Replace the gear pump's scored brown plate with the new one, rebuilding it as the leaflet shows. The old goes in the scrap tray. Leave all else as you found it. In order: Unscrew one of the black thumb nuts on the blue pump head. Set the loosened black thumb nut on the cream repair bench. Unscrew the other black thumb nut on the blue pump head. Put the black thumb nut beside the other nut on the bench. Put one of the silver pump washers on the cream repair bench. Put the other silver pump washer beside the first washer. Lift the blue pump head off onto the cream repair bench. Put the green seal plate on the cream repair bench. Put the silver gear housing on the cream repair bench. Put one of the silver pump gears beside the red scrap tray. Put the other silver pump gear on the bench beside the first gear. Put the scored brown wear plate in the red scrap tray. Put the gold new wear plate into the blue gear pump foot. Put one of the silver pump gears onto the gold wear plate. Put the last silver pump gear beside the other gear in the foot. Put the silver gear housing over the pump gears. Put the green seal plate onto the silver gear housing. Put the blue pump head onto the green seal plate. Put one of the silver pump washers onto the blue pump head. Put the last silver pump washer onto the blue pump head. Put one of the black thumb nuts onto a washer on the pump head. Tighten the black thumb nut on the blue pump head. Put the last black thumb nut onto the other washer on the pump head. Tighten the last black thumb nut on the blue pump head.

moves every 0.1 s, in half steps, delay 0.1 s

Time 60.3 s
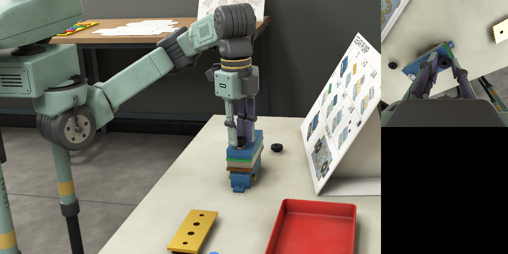C520 R520607528500600500426500433028e489574608

R500502500500454500500
R500502500500412500500
R502502501500390500500e473452503
R502502501500384500500
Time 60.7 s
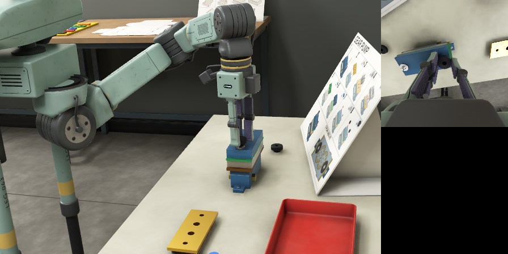C520 R520607528500600500468500405028e485568608

R502502501500384500500e487478500
R502502501500386500500e500502500
R502502501500386500500e500500500
R502502501500386500500e502504501
